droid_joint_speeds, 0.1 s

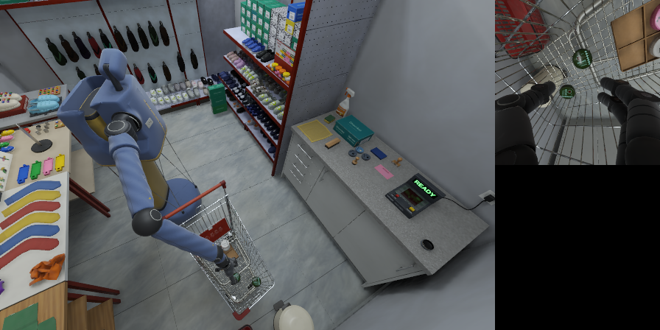R joints 88 66 -145 71 -21 4 10, 674 -863 661, 26 -12 -96, -8 99 -14, 78, tips 0 -51 177, 15 50 178, -15 50 178. Torso joints 775. Base. Camera 721 -1095 2178, 5 60 -80, 100 -6 2

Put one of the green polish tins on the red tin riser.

[-0.56, -0.28, 0.05, -0.42, 0.40, 0.12, 0.22, 0.48, 0.000, 0.000, 0.000, 0.000, 0.000, 0.000, 0.000, 0.000, 0.000, -0.002, 0.000, 0.000, 0.00]
